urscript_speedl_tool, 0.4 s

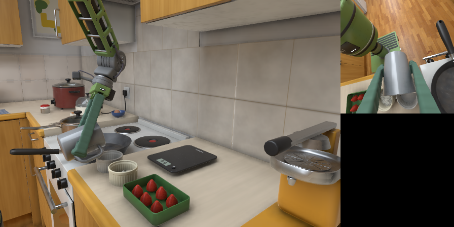R -289 260 668, -27 86 -44, -51 25 82, 96. Camera 351, 0 21 98, 100 -1 0

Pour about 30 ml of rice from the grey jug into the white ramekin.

speedl(in_tool([-0.004, 0.000, 0.006, 0.05, 0.27, -0.06]), a=5)
rq_move(97)
